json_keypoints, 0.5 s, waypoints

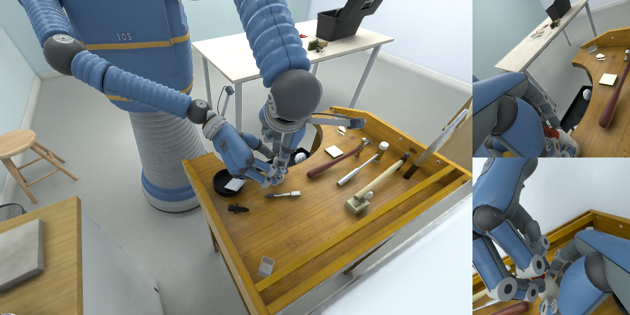R 670 528 303, 6 86 -51, 100 -7 0, 35, tips 27 43 198, 41 103 200, 11 104 199, -19 69 90. L 670 536 365, -1 1 -100, 98 -18 -1, 21, tips 26 -51 198, 42 -99 199, 11 -97 200, -19 -65 106. Camera 1114 358 826, -69 6 -72, 10 100 -1
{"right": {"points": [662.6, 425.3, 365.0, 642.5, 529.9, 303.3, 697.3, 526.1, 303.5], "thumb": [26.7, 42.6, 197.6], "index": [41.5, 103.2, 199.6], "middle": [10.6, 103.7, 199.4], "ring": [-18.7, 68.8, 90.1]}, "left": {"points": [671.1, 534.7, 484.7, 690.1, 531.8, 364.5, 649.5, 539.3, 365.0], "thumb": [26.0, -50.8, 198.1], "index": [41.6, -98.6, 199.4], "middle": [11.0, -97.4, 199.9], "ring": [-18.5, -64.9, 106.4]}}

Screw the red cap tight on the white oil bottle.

{"right": {"points": [663.1, 425.0, 360.9, 649.9, 529.2, 299.4, 690.1, 526.4, 299.4], "thumb": [25.7, 76.5, 187.5], "index": [39.0, 85.9, 194.5], "middle": [9.7, 86.9, 193.2], "ring": [-18.6, 68.1, 90.7]}, "left": {"points": [669.9, 537.9, 482.7, 687.6, 537.7, 362.8, 652.3, 538.0, 362.7], "thumb": [26.0, -49.8, 198.1], "index": [41.6, -89.2, 200.0], "middle": [11.0, -93.9, 199.9], "ring": [-18.5, -65.0, 106.4]}}
